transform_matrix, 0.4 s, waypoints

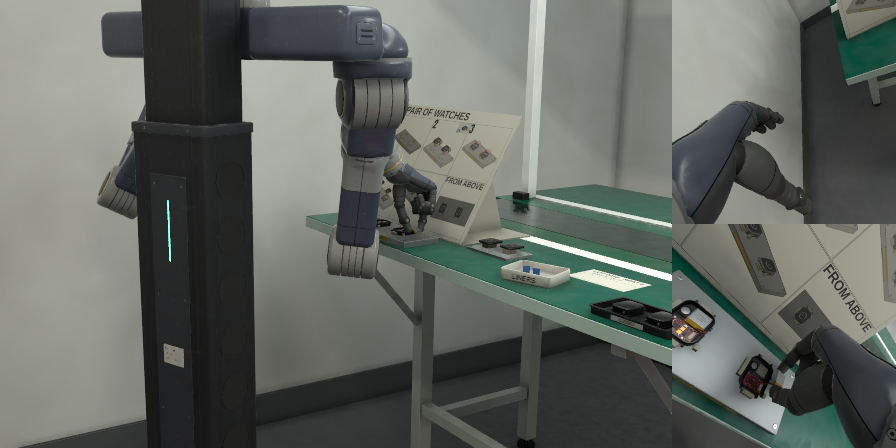R 444 -83 35, -6 -15 -99, 93 -36 0, 8, tips 15 30 125, 16 62 126, 6 44 70, -10 40 62, -22 39 56. L 376 419 140, 0 0 -100, -100 0 0, 96, tips 15 12 123, 21 -106 124, 4 -106 125, -13 -107 122, -28 -104 102. Base. Camera -1082 -975 411, 79 57 -21, 58 -81 0
right matrix: 0.354 0.933 -0.063 0.444 0.920 -0.360 -0.154 -0.083 -0.167 -0.004 -0.986 0.035; gripper: 0.008; thumb: 0.015 0.030 0.125; index: 0.016 0.062 0.126; middle: 0.006 0.044 0.070; ring: -0.010 0.040 0.062; little: -0.022 0.039 0.056
left matrix: 0.001 -1.000 -0.002 0.376 -1.000 -0.001 -0.002 0.419 0.002 0.002 -1.000 0.140; gripper: 0.096; thumb: 0.015 0.012 0.123; index: 0.021 -0.106 0.124; middle: 0.004 -0.106 0.125; ring: -0.013 -0.107 0.122; little: -0.028 -0.104 0.102
base: 0.000 0.000 0.000

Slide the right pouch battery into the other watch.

right matrix: 0.334 0.913 -0.232 0.447 0.747 -0.407 -0.526 -0.075 -0.575 0.002 -0.818 0.041; gripper: 0.000; thumb: 0.016 0.035 0.123; index: 0.016 0.057 0.125; little: -0.021 0.039 0.056
left matrix: 0.000 -1.000 -0.002 0.376 -1.000 0.000 -0.003 0.419 0.003 0.002 -1.000 0.140
